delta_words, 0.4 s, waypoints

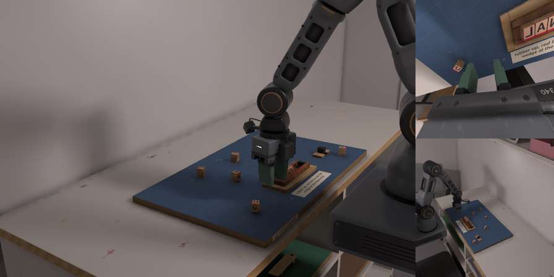R 141 463 1025, -1 100 0, 76 0 65, 34. Base. Camera 546, -1 33 94, 100 3 0

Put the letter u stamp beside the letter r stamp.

R left 27 down 3 near 55 ccw 33 B500500500
